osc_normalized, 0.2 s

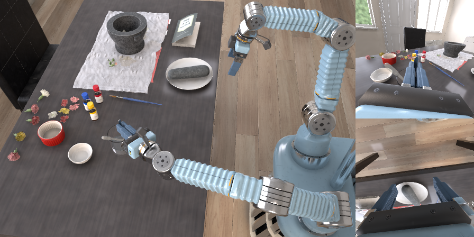R 427 -275 128, 26 0 -97, -5 100 -1, 94. L 779 85 129, 78 -63 -6, -63 -77 -11, 8. Camera 465 785 1046, 11 -63 -77, -99 -13 -3

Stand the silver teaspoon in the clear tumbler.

[0.000, 0.000, 0.000, 0.000, 0.000, 0.000, -1.00, 0.000, 0.006, -0.023, 0.000, 0.000, 0.000, 0.42]
